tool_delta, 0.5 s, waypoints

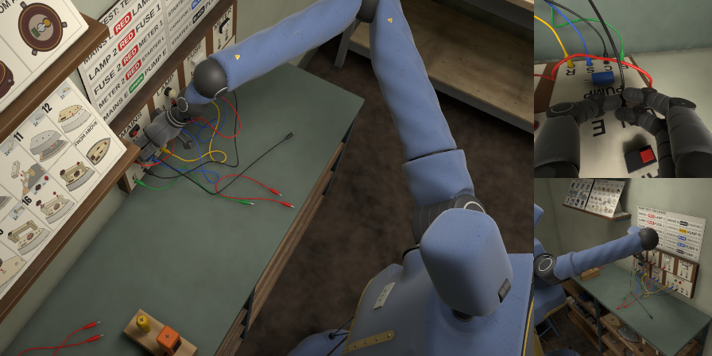R -253 1233 757, -56 83 -2, -45 -32 -84, 0, tips 0 -14 161, 15 9 161, -15 -2 155. Base. Camera 1489, 6 87 48, 100 -7 0

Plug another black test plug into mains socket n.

R501502499500500499524t500489497i500514498m500523505 B500500500
